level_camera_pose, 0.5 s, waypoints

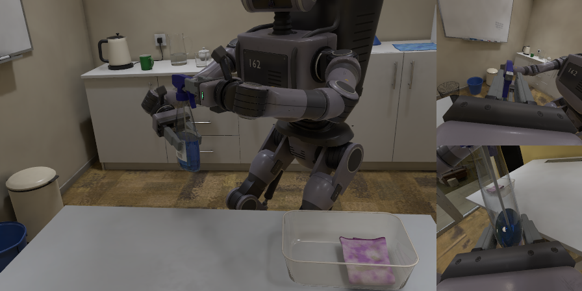R -107 392 992, 51 32 -80, -84 -1 -54, 50. L -69 225 941, -56 0 83, 83 1 56, 26. Camera 532, -3 38 92, 100 7 0
R473598498551532420416499446050 L483556485444500583583501556026

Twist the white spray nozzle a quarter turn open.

R473598498551532420416499446045 L482556486444500583583502556018
